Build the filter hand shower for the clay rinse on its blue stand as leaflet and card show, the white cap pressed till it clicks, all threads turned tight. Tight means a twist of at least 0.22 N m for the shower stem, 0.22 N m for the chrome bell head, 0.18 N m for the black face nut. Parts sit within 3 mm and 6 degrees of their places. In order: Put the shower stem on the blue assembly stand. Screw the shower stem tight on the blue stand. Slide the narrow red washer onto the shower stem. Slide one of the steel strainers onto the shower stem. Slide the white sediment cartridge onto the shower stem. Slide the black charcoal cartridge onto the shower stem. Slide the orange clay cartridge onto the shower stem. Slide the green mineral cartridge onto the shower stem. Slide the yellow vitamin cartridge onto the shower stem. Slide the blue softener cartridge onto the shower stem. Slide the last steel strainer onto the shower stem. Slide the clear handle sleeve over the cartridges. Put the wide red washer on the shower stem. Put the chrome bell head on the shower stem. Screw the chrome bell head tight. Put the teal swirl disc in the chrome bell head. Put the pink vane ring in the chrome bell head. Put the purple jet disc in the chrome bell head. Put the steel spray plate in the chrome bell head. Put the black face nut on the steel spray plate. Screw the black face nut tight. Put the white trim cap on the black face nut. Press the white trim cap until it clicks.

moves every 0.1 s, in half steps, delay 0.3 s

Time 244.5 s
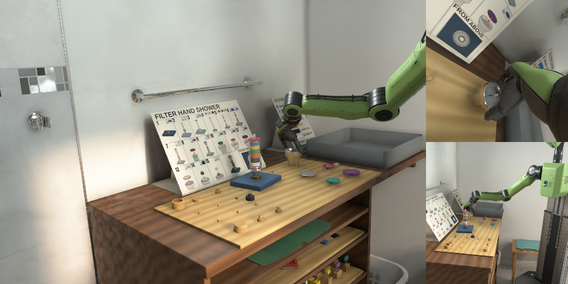C512 R571585607537591517459500591054t515499625i515594626m506543574r490540566e635540554

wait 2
Rt500504500i500496500
hold
Ri500496500
Rt500503500i500496500
Rt500503500i500496500
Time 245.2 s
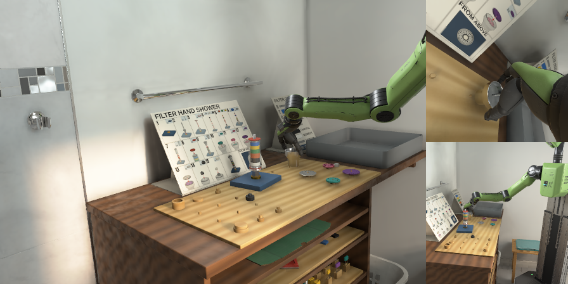C512 R571587607537591517457500591053t515500625i515594626m506543574r490540566e635541554

Rt500503500i500496500
Rt500503500i500496500
Rt500503500i500501500
Rt500503500i500501500
Ri500495500
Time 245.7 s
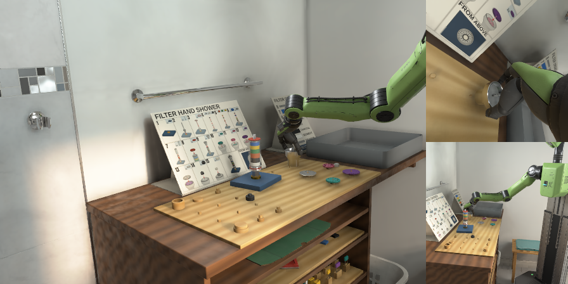C512 R571587607537591517458500591045t515506625i515587626m506543574r490540566e635541554

Rt500511500i500486500m500500498r500500497
Rt500518499i501479499m500500497
R500486500500504500500t501520498i502480498m500500497r500500497
R500462500500512500500t501521498i502480498m500500497r500500497
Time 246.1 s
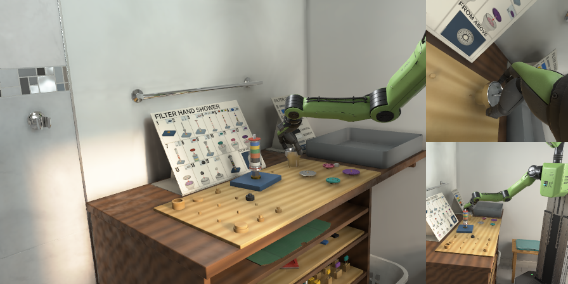C512 R571587607537591517458500591043t515507625i515587625m506543574r490540566e635541554

R499446502502516501500m500500497
R499446502500514500500m500500497r500500497
R500462500500510500500m500500497r500501497
R501480498
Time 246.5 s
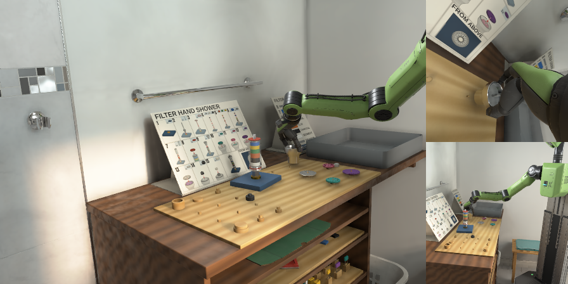C512 R571582607538591515462500593041t515508625i516584626m506543570r490540562e634540554

Rm500500497r500501497
hold
Rm500500497r500501498
hold
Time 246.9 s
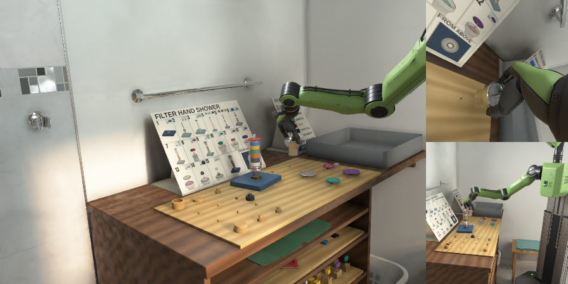C512 R571576607538591513468500595041t515508625i515584626m506544567r490541559e632537556

hold
R500494500m500501499r500501499
R500482500e498484499
R500470500e498470499
R500460500e500458500
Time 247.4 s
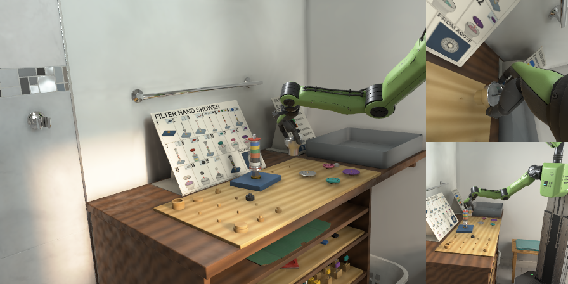C512 R571576607538591513468500595041t515508625i515584626m506544564r490542556e632537556

R501452498e500456500
R501440498e499452502
R501442498e499452502
R500448500e497452501
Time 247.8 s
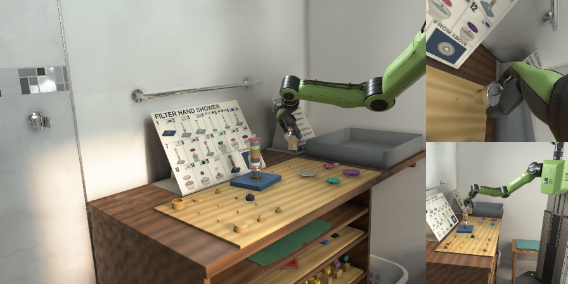C512 R571570607538591513468500595041t515508625i515584626m506544563r490543556e632532556

R500454500e498454499
R500452500e500454500
R503452499e500454500
R503450499e500452500
